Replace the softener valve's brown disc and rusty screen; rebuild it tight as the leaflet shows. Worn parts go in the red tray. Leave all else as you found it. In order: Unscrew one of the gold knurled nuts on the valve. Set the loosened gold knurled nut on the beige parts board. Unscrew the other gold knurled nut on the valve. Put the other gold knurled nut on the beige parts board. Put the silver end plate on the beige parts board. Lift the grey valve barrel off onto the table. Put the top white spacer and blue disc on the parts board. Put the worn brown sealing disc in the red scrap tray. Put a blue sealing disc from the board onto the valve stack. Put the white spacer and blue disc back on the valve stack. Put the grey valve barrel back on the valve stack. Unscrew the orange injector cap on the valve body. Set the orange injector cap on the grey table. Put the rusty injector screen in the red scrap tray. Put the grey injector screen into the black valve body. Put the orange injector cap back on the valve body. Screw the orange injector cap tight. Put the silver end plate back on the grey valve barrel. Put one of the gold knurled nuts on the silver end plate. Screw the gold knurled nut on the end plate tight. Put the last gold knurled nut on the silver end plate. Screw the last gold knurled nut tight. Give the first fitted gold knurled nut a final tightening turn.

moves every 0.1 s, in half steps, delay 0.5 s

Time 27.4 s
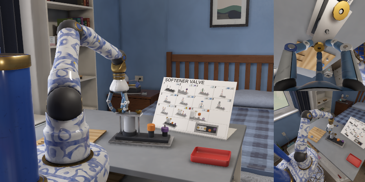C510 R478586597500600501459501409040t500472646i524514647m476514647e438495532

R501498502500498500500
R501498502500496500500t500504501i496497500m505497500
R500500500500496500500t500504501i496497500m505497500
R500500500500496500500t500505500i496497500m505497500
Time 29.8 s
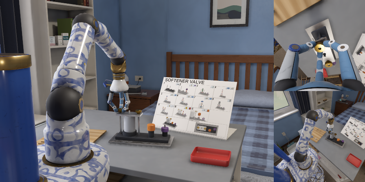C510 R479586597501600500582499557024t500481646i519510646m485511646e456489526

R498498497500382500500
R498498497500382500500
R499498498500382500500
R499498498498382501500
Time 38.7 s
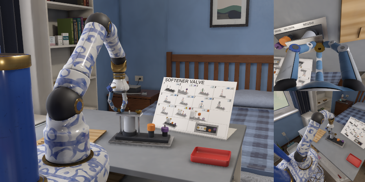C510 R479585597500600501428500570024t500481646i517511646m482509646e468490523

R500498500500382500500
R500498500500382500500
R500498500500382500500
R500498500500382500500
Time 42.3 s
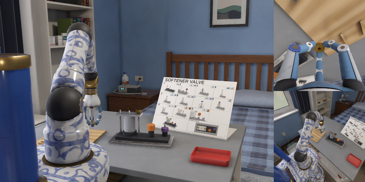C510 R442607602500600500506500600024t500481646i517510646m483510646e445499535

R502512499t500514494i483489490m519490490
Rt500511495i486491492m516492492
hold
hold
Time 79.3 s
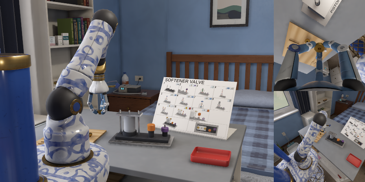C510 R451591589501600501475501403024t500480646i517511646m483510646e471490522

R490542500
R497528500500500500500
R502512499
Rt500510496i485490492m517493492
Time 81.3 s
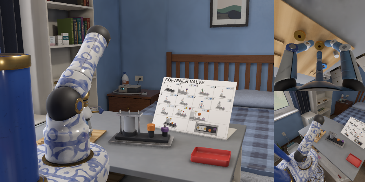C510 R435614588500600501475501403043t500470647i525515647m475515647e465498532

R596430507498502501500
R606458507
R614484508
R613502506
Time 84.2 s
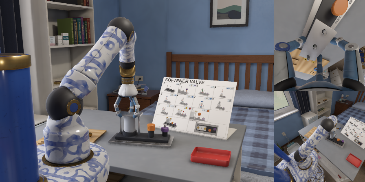C510 R490591591500600501474501404068t500452646i534520646m467521647e487494516

R498466501
R491450504i496486497m505487497
R479446509498500501500
R444462523m503486497
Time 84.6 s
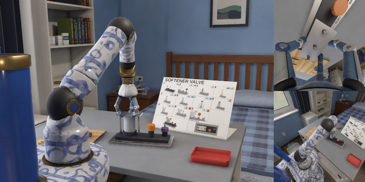C510 R490591591500600501473501404059t500453646i526519645m474520645e487494516

R410480537
R384500546i497487497
R375516548m502487497
R377538546
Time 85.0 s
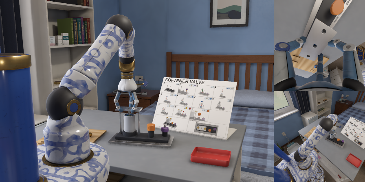C510 R488583591500600501473501404059t500452646i527518645m474519645e486492515

R384554546i498487498m501487498
R392568543
R395578540
R402580537i489492496m511492496
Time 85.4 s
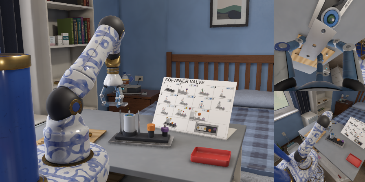C510 R465581601500600500474500404060t500451646i527517645m473518645e476494524

R411576535
R425564530
R440550523i492489496
R459534516i494488496m506490497
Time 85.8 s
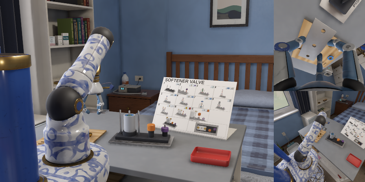C510 R441595610500600499474499404060t500451646i527517646m472517645e465505537

R476520511
R489508506
R498502501
Ri495488497m505489497
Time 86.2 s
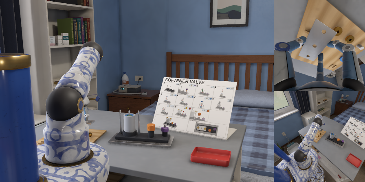C510 R424609617500600499474499404056t500452646i523519645m476519645e453518546

R502498499
R500500500
R497508500502502499500
R493518500
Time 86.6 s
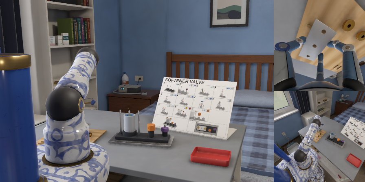C510 R420612618500600500474500404056t500452646i523519645m476518645e451521548

R493524500i496487496m504488497
R497526500
R500520500
R500512500
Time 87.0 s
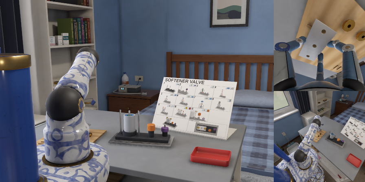C510 R420612618500600500473500404056t500452646i524519645m476518645e451521548

hold
R499502498
Ri497487497m503489497
R500500500
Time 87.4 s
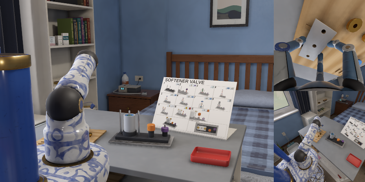C510 R420618618500600500473501404056t500452646i524518644m476518645e450524549

Rt500514498i496494498m502492498
R500500500500498500500t500505500i499497500m501497500
R500500500500496500500t500499500i500501500m499500500
Rt500499500i502500500m499500500
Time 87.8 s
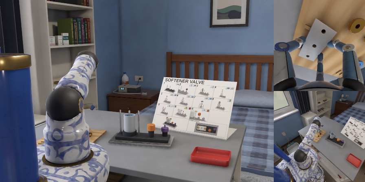C510 R419619618500600501473501404056t500451646i524518645m476518644e450525549

Rt500498500i502500500m498501500
Rt500498500i503500500m498501500
Rt500495500i508503501m492503501
Rt500490500i521508501m482508501
Rt500493500i520508501m482507501
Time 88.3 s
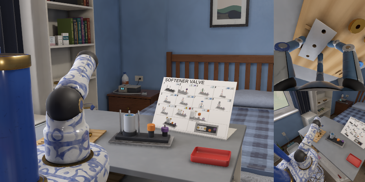C510 R419619618500600501474501403058t500450647i524519645m475518645e450525549

Rt500498500i514505501m487505501
R500496500t500503500i505501500
R500484500498502501500t500504500m497501500
R503468498498504501500t500504500
R521446491500510500500t500504500m499500500
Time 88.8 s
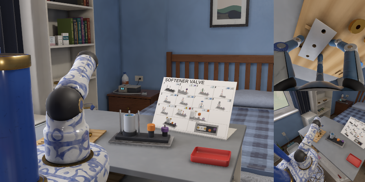C510 R419619618500600501474501403073t500444647i532522646m468522646e450525549

R543428484500520500500
R572420475500536500500
R590420469498554501500
R600420466497572500500
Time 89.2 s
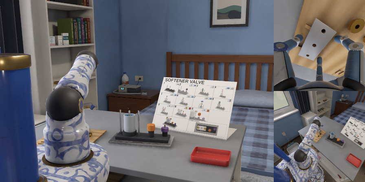C510 R419617618500600500473500404092t500444647i545526646m455527646e450523548

R602422465497588500500
R602426465497600500500
R606430464498608501500
R612446462498610501500
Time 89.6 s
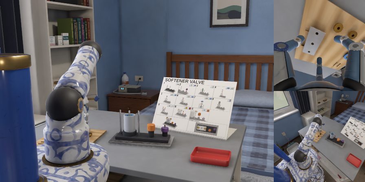C510 R431602614500600501455501411090t500447647i545526646m454527646e459508541

R615464460497608500500
R612484462497602500500
R604498465497594500500
R587506472499576498500
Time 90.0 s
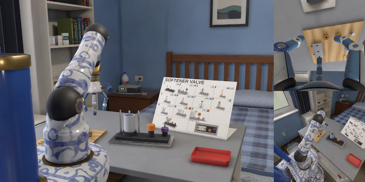C510 R449587608500600501414500450090t500447647i545526646m454527646e464497532

R567508476499560498500
R548506484500540500500
R530504490500524500500
R514502495
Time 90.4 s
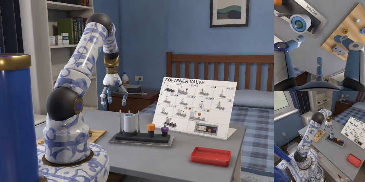C510 R473579599500600501404499527090t500447647i545526646m454527646e468489522

R504502499
R500500500500500500500
R500500500
R500500500t500503500i497498500m503498500
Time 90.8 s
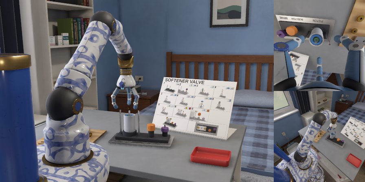C510 R489581594500600501427499568090t500447647i545526646m454527646e472488520

R500512500t500505500i495497500m504497500
R500524500t500505500m504497500
R502538499499500498500t500505500i495497500m504497500
R502548499t500505500i496497500m504498500
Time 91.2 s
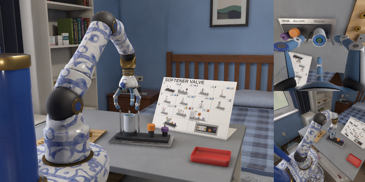C510 R490581594500600501429499571090t500447647i545526646m454527646e472489520

R500546500t500505500i496498500m505498500
R500536500t500505500i496498500m504498500
R500526500t500505500i496498500m504498500
R500516500t500505500i496498500m504497500
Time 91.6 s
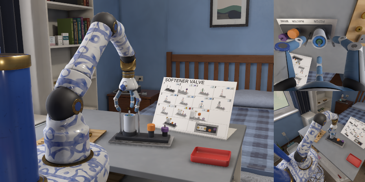C510 R490586594500600500429500570080t500452647i541524646m458524646e472490522

R499508498t500505500i496498500m504498500
R499504498t500505500i496498500m504498500
Rt500505500i496498500m504498500
Rt500505500i496498500m504498500
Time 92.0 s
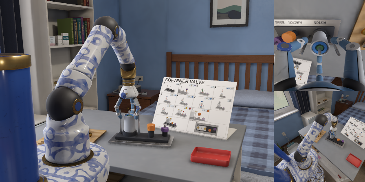C510 R490594594500600500429500570069t500458647i536521646m463522646e473493524

R500500500t500505500i496498500m504497500
Rt500505500i496497500m504497500
Rt500501500i500499500m501499500
Rt500505498i493496498m507496498
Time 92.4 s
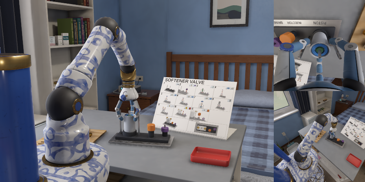C510 R490595594501600500429500570058t500464647i532519646m467519647e474493524

Rt500510496i487492495m514492495
Rt500514495i483490493m518490493
R500496500
R500482500i484491494m516491494
R500466500
R500450500
R500438500
R500434500
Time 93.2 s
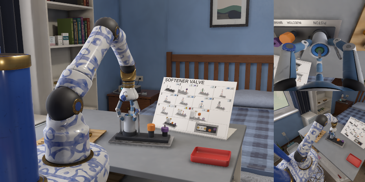C510 R490596594501600500429500570050t500469646i529517646m470517646e474493524

R500434500
R502436499
R499438496
R493440485
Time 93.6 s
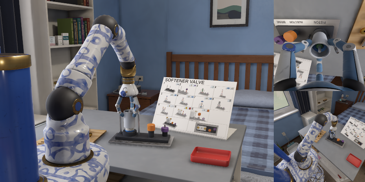C510 R490588594501600500429500570050t500469646i529517646m470517646e472490521

R484450469
R472476443501502502500
R462510421
R459550413500500500500
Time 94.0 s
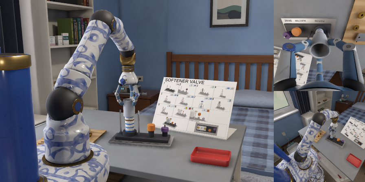C510 R490574593501600500429500570050t500469646i529517646m470517646e470486518

R461584419
R465602428
R469606433
R473600442
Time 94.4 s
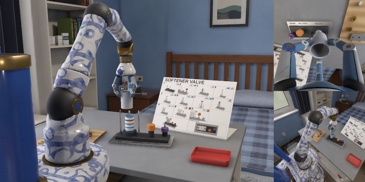C510 R486566585500600501430499571050t500469646i529517646m470517646e466478507

R479588456
R485574471
R493560485
R498542494
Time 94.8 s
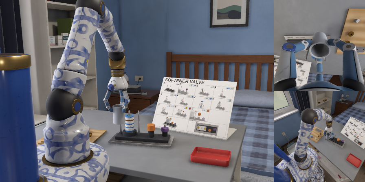C510 R478585568501600501430499571050t500469646i529517646m470517646e463475503

R499526498
R499512498
hold
hold
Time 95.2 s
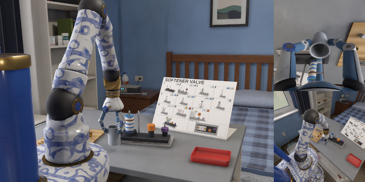C510 R474603560500600501430500571050t500469646i529517646m470517646e465479509

hold
R501500502500498500500t500509497i488493496m513493496
Rt500503499i496498499m504498499
Rt500499500i501500500m499500500
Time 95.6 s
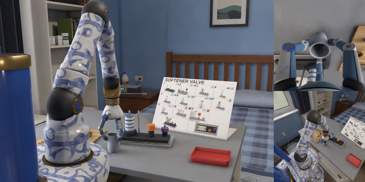C510 R474608559500600501430500571050t500469646i529517646m470517646e466480511

Rt500499500i501501500m499501500
Rt500498500i501501500m499501500
R500496500t500498500i502501500m498501500
R500484500t500493500i505503500m495503500
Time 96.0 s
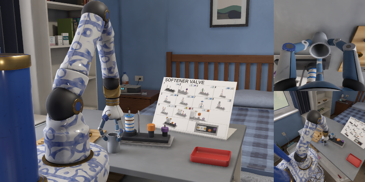C510 R474608559500600501429500570052t500468646i530517646m470518646e466480511

R500470500500502500500t500492500i506503500m494503500
R502454503m496502500
R506438511
R514424532
R526416553
R533426570
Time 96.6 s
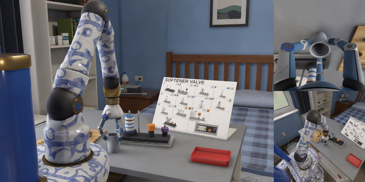C510 R474606559500600501429500570061t500463646i533519646m466520646e465479509

R539440581
R541464587
R542482588
R538496576
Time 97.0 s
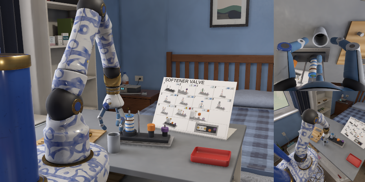C510 R475594562501600501430500571068t500458646i537521646m464521646e464476504

R529504561
R519506541
R513504527
R507502512
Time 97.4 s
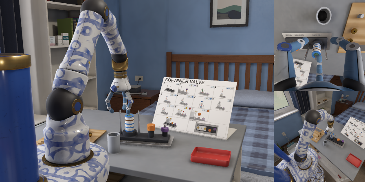C510 R484581581500600500430500571069t500458646i537521646m464521646e469482512

R502502503
hold
hold
R502512499t500504500i496498500m504498500
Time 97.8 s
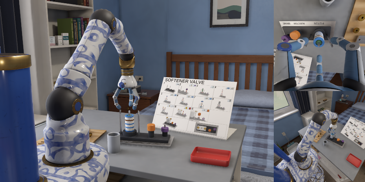C510 R490581593500600500429500571069t500458646i537521646m464521646e472488520

R500524500
R500538500t500504500
R500546500t500504500i496498500m504498500
R500544500t500504500m504498500
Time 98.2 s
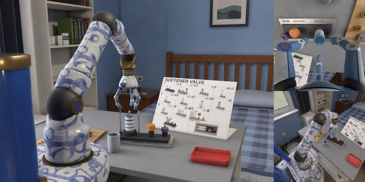C510 R490581594500600501429500571069t500458646i537521646m464521646e472489520

R500536500t500504500i497498500m504498500
R499524498t500504500i497498500m504498500
R499516498t500504500i497498500m504498500
R500508500t500504500i497498500m504498500
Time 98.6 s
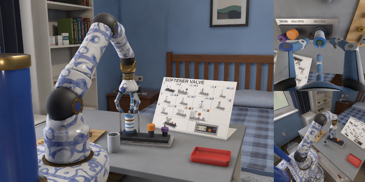C510 R490587594500600501429500571061t500462646i533519646m467519646e473490521

Rt500504500i497498500m504498500
Rt500504500i497498500m504498500
Rt500504500i497498500m503498500
Rt500504500i497498500m503497500
